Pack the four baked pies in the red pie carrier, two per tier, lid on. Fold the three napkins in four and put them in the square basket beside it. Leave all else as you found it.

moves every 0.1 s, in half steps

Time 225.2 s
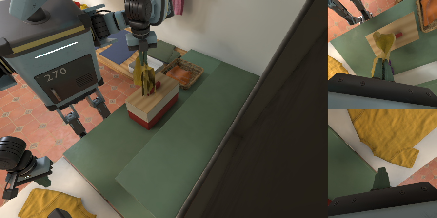C551 R396662289506599488408500461000e317593292 L482605399500600499597501525003e501574471

L555502558501522499500
L554502559501522499500
L554502559500520500500e487512560
L554502559500520500500
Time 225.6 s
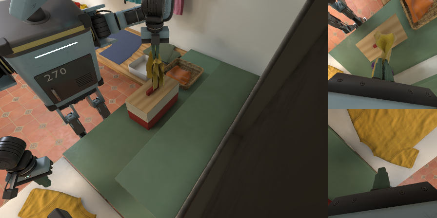C551 R396662289506599488408500461000e317593292 L495605412499600500600501509003e499578484

L553504560500522500500
L551506562500522500500
L551506562500520497500
L551506562500520497500
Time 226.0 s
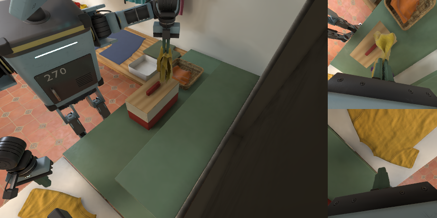C551 R396662289506599488408500461000e317593292 L506606426500600500600500493003e496582496

L551506562500522500500
L551506562500522500500
L553506560501520499500
L553506560501520499500
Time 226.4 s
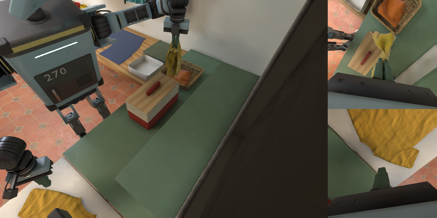C551 R396662289506599488408500461000e317593292 L518608439500600500597500478003e492586504

L551506562500522500500
L550508563500522500500
L545512564501522499500
L538516565501522499500
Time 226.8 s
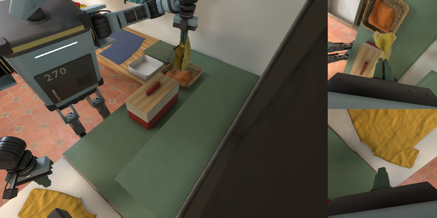C551 R396662289506599488408500461000e317593292 L529610453499600500593500462003e489588510

L531520564500518500500
L526522561500514500500
L517526557500512497500
L512528554500508497500
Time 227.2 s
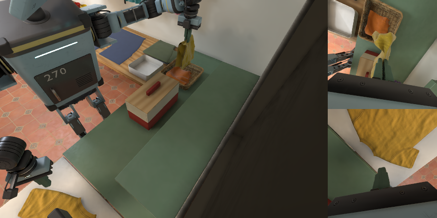C551 R396662289506599488408500461000e317593292 L535614466500600500587500451003e484590516

L506530554500508500500
L505534553500508500500
L502534552500508500500
L501534551500506500500
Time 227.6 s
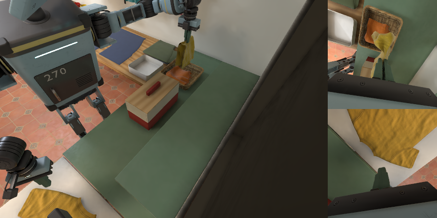C551 R396662289506599488408500461000e317593292 L536622478500600500584500446003e478592523

L501534551500506500500
L498536551501508499500e473516524
L496536549501508499500e474514521
L495536548500508500500
